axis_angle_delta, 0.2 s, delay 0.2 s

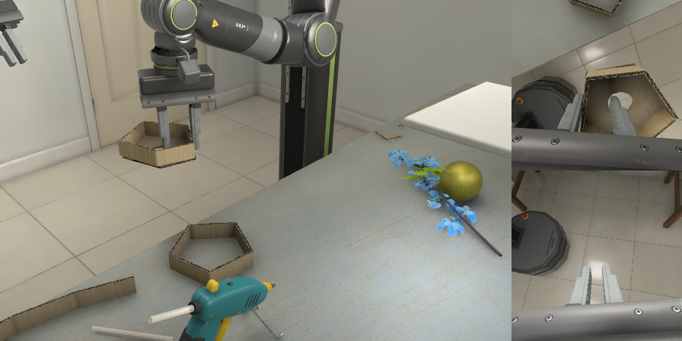R 599 -237 154, -13 55 -82, 97 23 0, 15. L 545 268 105, 0 -1 -100, 88 -47 1, 35. Camera 966 861 445, -62 -62 -48, -71 71 0

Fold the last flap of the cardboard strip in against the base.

right position: 0.0 0.0 0.0
left position: -1.2 5.2 0.4; rotation: 0.00 0.01 1.00 17.5; gripper: 3.3
